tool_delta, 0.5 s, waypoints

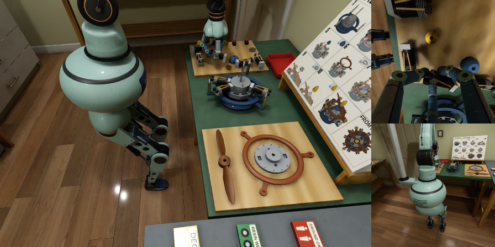R 102 478 825, 0 100 0, 94 0 -34, 22, tips 0 -17 144, 18 8 145, -18 9 145. Base. Camera 1342, -3 74 67, 100 4 0

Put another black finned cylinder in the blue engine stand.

R395560458498500561485t500515492i475488484m525488485 B500500500
